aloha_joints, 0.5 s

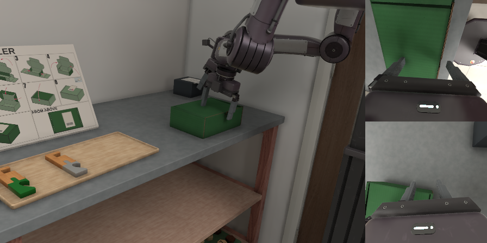R joints 6 8 -14 87 -19 -62 21, 555 -134 126, 44 12 -89, 24 -97 -1, 53. L joints 13 5 -47 81 -30 -77 -14, 411 -34 78, 17 -1 -99, -99 1 -17, 110. Torso joints 925. Base. Camera -252 943 422, 61 -73 -32, -75 -66 8
[0.228, 0.090, -0.823, 1.411, -0.523, -1.348, -0.245, 1.00, 0.099, 0.136, -0.242, 1.522, -0.329, -1.084, 0.361, 0.48, 0.925, 0.000, 0.000, 0.000]

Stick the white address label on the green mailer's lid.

[0.165, 0.180, -0.755, 1.663, -0.407, -1.406, -0.089, 0.64, -0.191, 0.071, -0.004, 1.886, -0.161, -1.078, 0.585, 0.27, 0.925, 0.000, 0.000, 0.000]
